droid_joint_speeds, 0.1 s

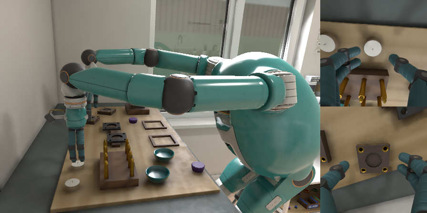R joints 121 49 -86 48 101 -89 -52, 685 -233 80, -1 -1 -100, 23 97 -1, 87, tips 0 -53 146, 12 51 147, -12 51 147. L joints 114 46 -70 56 -91 93 -49, 667 177 65, -1 0 -100, 11 -99 0, 50, tips 0 36 146, 12 -31 147, -12 -31 147. Torso joints 342. Base. Camera 527 839 407, -15 -95 -28, -99 14 5

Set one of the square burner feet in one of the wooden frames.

[-0.08, -0.11, 0.01, -0.25, -0.03, 0.04, -0.13, 0.31, 0.000, 0.000, 0.000, 0.000, 0.000, 0.000, 0.000, 0.000, 0.000, 0.00, -0.01, 0.00, -0.01, 0.00, 0.00, -0.01, 0.63, 0.000, -0.011, -0.002, 0.000, 0.000, 0.000, 0.000, 0.000, 0.000, 0.000, 0.000, 0.000, 0.00]
